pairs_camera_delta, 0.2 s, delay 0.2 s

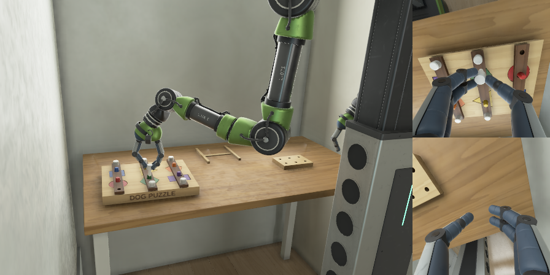R 588 46 1417, -4 95 31, 100 3 3, 27, tips 0 -22 145, 12 21 146, -12 22 146. L -196 91 1135, -3 95 32, -100 -1 -7, 12, tips 0 15 144, 12 -14 147, -12 -13 147. Base. Camera 563, 4 -95 -31

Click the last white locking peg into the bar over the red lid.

R: position x=+0 y=+0 z=+0 grip=+1 index index_x=+0 index_y=+0 index_z=+0 middle middle_x=+0 middle_y=+0 middle_z=+0 | L: position x=-87 y=+22 z=-42 rotation rx=-0.1 ry=-4.7 rz=-0.8 grip=-12 thumb thumb_x=+0 thumb_y=-16 thumb_z=-6 index index_x=+0 index_y=+14 index_z=-5 middle middle_x=+0 middle_y=+14 middle_z=-6 | base forward=+0 left=+0 turn_left=+0.0
